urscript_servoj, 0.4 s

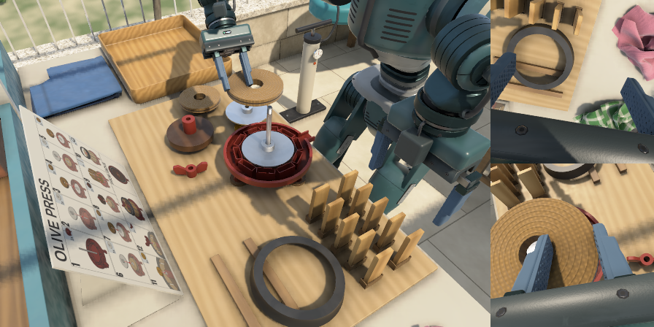R joints 93 55 -94 114 -67 44 -30, 443 -70 258, 14 73 -67, 98 -18 1, 43. L joints -20 127 20 108 122 -77 27, 403 356 305, 0 0 -100, 0 100 0, 110. Torso joints 422. Base. Camera 768 524 694, -35 -61 -71, -86 51 -1
servoj([1.6316, 0.9542, -1.6435, 1.9938, -1.1705, 0.7613, -0.5294]) # right
rq_move(155) # right
servoj([-0.3429, 2.2136, 0.3483, 1.8789, 2.1336, -1.3411, 0.4656]) # left
rq_move(0) # left
set_torso([0.422])
set_base([0.000, 0.000, 0.0000])

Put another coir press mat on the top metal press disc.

servoj([1.6244, 0.8160, -1.7208, 1.9933, -1.3171, 0.6374, -0.3664]) # right
rq_move(178) # right
servoj([-0.3422, 2.2134, 0.3486, 1.8793, 2.1339, -1.3420, 0.4662]) # left
